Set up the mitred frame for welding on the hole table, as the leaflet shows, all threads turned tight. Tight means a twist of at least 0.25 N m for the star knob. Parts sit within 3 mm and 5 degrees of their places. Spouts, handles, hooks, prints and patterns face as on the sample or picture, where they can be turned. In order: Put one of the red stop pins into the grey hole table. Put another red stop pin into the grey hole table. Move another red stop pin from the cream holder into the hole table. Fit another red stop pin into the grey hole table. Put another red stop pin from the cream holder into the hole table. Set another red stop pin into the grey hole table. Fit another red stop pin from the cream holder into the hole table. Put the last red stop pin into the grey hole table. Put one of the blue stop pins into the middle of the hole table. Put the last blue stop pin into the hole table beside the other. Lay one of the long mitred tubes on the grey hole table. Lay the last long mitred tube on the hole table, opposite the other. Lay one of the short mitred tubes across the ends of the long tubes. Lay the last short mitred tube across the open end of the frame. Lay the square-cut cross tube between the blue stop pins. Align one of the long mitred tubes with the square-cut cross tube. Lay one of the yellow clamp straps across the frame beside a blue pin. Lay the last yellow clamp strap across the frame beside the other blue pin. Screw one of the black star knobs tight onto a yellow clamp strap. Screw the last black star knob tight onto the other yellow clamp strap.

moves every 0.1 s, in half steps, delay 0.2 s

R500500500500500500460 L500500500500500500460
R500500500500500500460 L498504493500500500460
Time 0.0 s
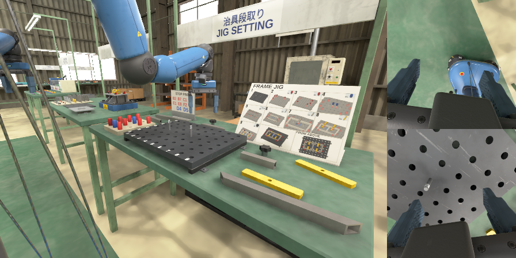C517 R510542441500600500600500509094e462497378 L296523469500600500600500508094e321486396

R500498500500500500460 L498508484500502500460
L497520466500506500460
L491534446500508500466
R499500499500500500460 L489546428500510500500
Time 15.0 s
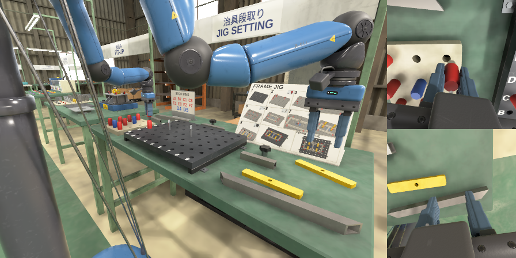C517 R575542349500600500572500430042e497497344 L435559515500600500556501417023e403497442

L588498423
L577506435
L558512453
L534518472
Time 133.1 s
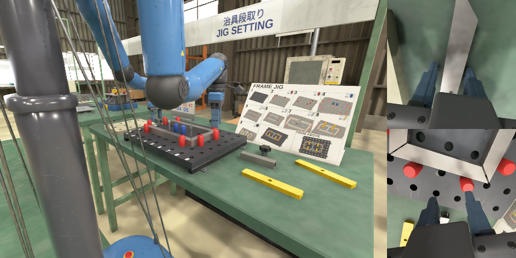C517 R523552425501600500535500594042e483510357 L438579548500600500577500563042e417499473

R522498482500584500500
R522500482500584500500
R522500482500584500500
R522500482500584500500
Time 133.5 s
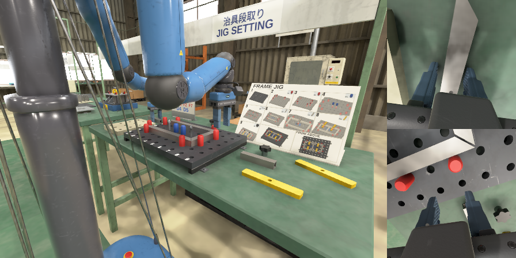C517 R528552421501600499585500553042e483510357 L438579548500600500577500563042e417499473

R522500482500584500500
R521500484500584500500
R521500484500584500500
R524500484499584499500
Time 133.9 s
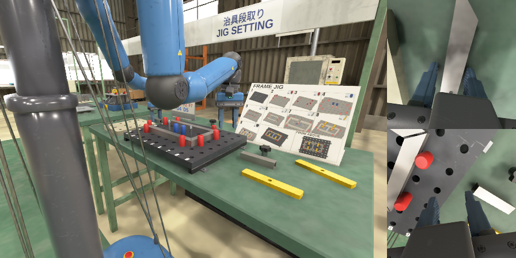C517 R533552417500600499600500492042e484510357 L438579548500600500577500563042e417499473

R524498484499584499500
R522498482500584500500
R522500482500584500500
R522500482500584500500
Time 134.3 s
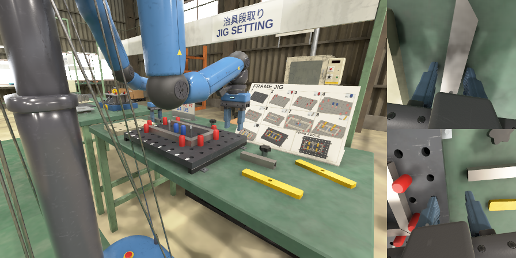C517 R538552413500600499575500434042e484510357 L438579548500600500577500563042e417499473

R522498482500584497500
R524500484500586497500
R522504485500584500500
R521512484500584500500
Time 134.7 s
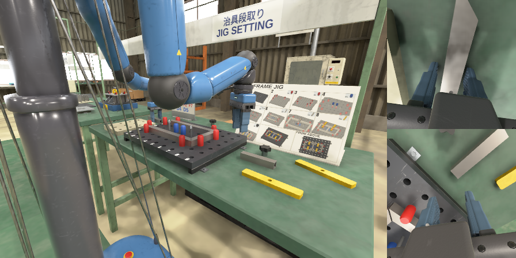C517 R543552409499600500520500402042e485510358 L438579548500600500577500563042e417499473

R522526482499584499500
R519542483499576499500
R514558488500556500500
R508566494500534500500
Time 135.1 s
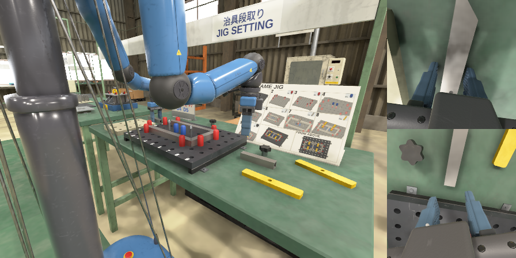C517 R547555406499600500457499410042e486510358 L438579548500600500577500563042e417499473

R504554496501516499500
R501534499
R500516500
hold
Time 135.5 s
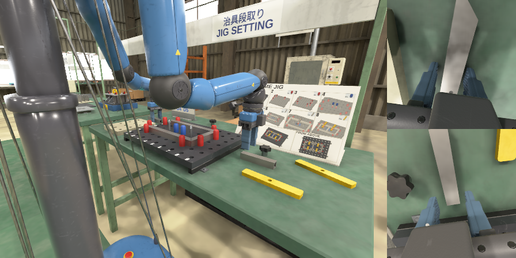C517 R550568404499600500432499426042e485510358 L438579548500600500577500563042e417499473

hold
L500500500500500500460
L500500500500500500460
L500498500500500500460
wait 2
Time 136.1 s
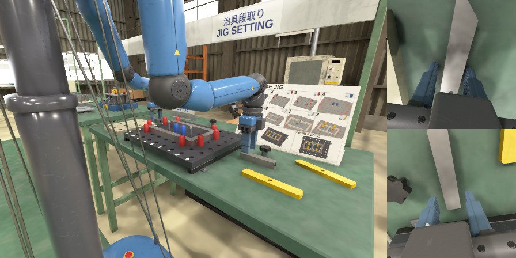C517 R550570404500600500432500426042e485510358 L438579548500600500577500563042e417499474

L499500499500500500471
hold
L500490500
L500478500
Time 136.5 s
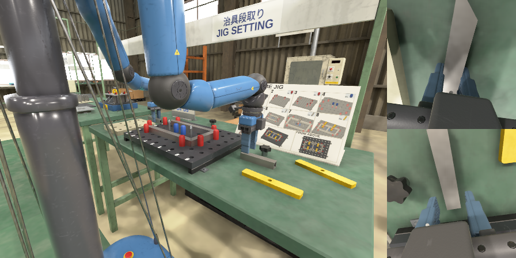C517 R550570404500600500432500426042e485510358 L438578548500600500577500563025e417499473

L500454500
L501432496
L505418477501512501500
L510410454501526501500
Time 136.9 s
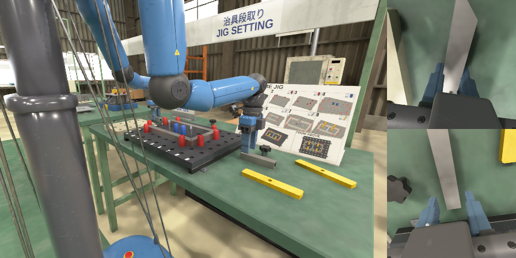C517 R550570404500600500432500426042e485510358 L438574548500600500577500563025e417500472

L515424435499538501500
L518448423497546500500
L518472417499548501500
L517484415500550500500
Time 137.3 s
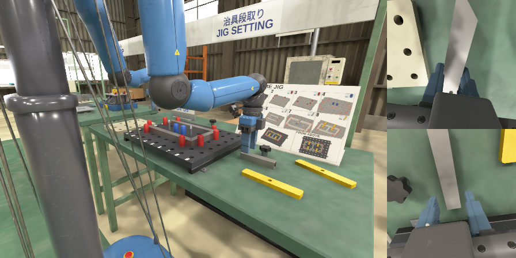C517 R550570404500600500432500426042e485510358 L440556539500600501587500549025e416504463

L517492415500550500500
L519498416499550501500
L519500416499550501500
L519498416499550499500
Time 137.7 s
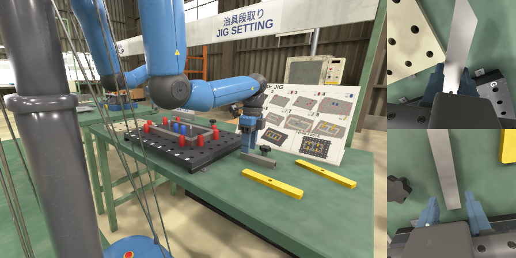C517 R550570404500600500432500426042e485510358 L444552521500600501599500514025e413509448

L517498415499548499500
L516500416500548500500
L518502417500550500500
L519502416499548499500
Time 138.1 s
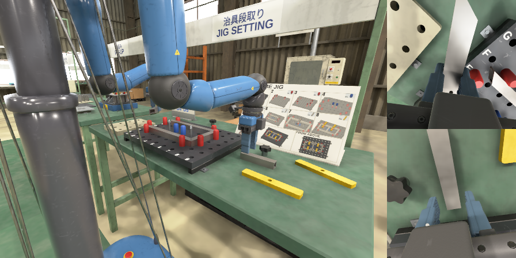C517 R550570404500600500432500426042e485510358 L448552503500600500597500476025e408510435

L518504420499546499500
L517508430500542500500
L511514450500530500500
L506516473500516500500
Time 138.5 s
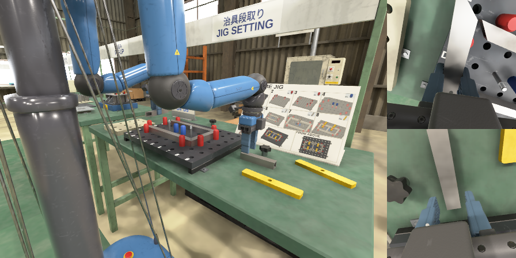C517 R550570404500600500432500426042e485510358 L452553484500600500582500443025e400510425

L503512489
hold
hold
L500496500500500500500
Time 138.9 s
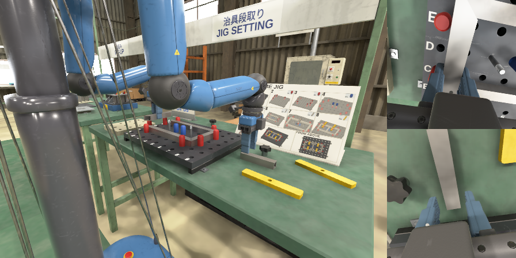C517 R550570404500600500432500426042e485510358 L453556477499600500572501431025e396510423

hold
L499500499
L498504496499502499500
L498506496
L499508499
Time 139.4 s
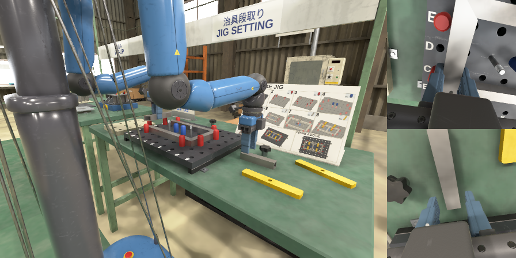C517 R550570404500600500432500426042e485510358 L453556477499600500572500431025e396510423

L499510499
L500510500
L500508500
L499508501
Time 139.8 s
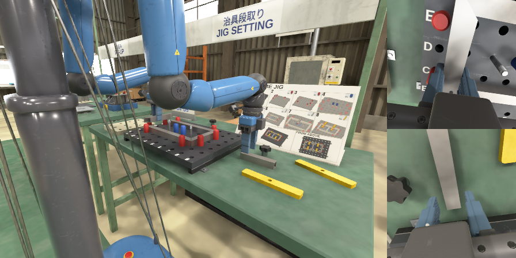C517 R550570404500600500432500426042e485510358 L453559477500600499572500430025e396509422

L497508500
L500508500
L500508500
L500510500
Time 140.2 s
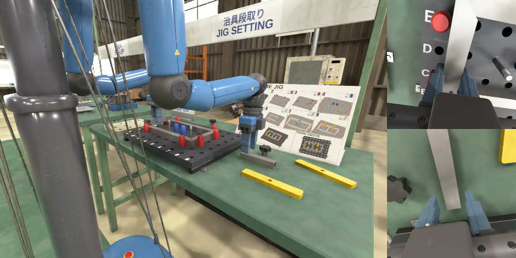C517 R550570404500600500432500426042e485510358 L453561477500600499572500430025e396509422

L499512499
L500496500499500501500
hold
L503496500
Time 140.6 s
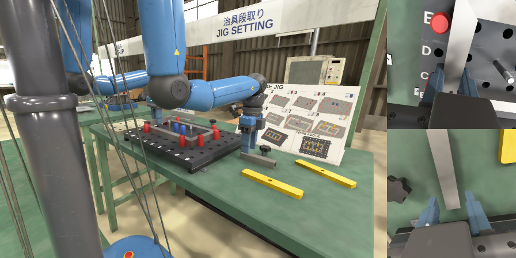C517 R550570404500600500432500426042e485510358 L453562477502600501572499430025e395509421

hold
hold
hold
L499496499500500500500
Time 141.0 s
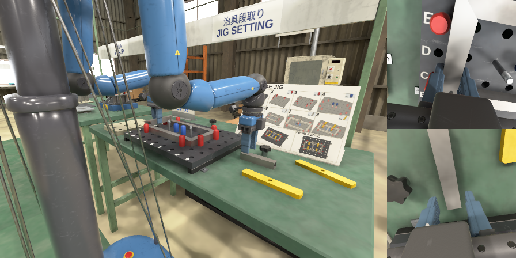C517 R550570404500600500432500426042e485510358 L453562477501600500572499430025e395509422

L499494499
L499492499
hold
hold
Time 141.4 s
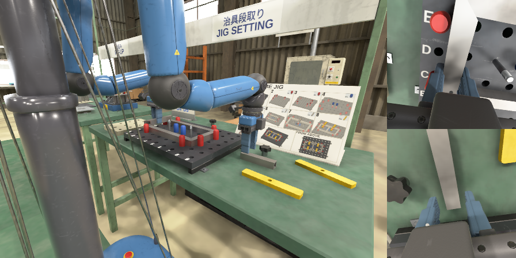C517 R550570404500600500432500426042e485510358 L453562477500600500572500430025e395509421

L499502499
L499506499
L499508499
L500496500
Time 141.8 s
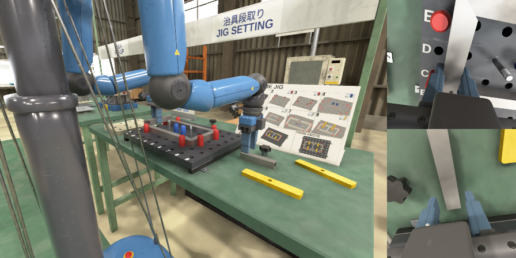C517 R550570404500600500432500426042e485510358 L453561476500600500572499430025e395509421

hold
hold
hold
hold
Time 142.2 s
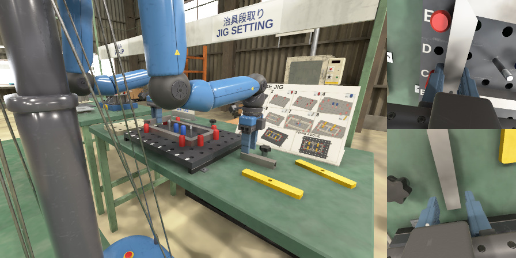C517 R550570404500600500432500426042e485510358 L453561476500600500572499430025e395509421

hold
hold
L500494500
L500492500
hold
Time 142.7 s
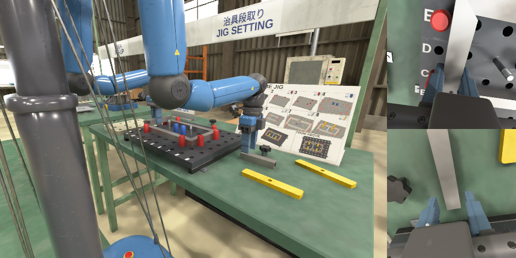C517 R550570404500600500432500426042e485510358 L453561476500600500572499430025e395509421

hold
L501504499
L501508501
L500510500
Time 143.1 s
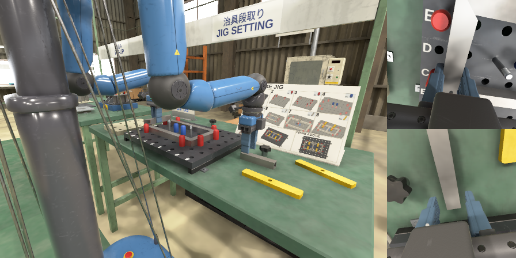C517 R550570404500600500432500426042e485510358 L453561476500600500572499430025e395509421

L500510500
L500498500500500500500
hold
hold
